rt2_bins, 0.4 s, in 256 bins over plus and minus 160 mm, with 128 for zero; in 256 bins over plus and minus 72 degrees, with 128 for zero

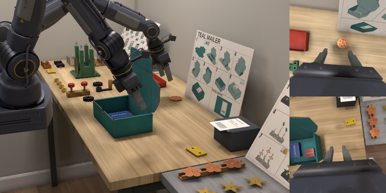R 419 -380 162, 44 0 -90, 1 -100 0, 28. L 692 61 109, 34 3 -94, 6 -100 -1, 68. Base. Camera -16 -1617 640, 32 89 -33, 94 -34 0

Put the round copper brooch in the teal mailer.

0 128 128 128 128 128 128 190 157 113 102 128 128 128 97 128 128 128
